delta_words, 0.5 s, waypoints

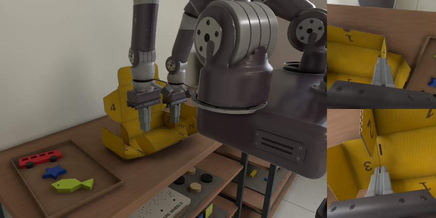R 45 378 919, -2 100 1, -72 -1 -70, 2. L -58 319 716, 1 100 0, -73 1 -68, 0. Base. Camera 428, 0 34 94, 100 0 0

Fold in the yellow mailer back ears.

R right 1 down 4 cw 1 tipright 1 close 2 L left 2 down 2 near 9 tipnear 1 B500500500
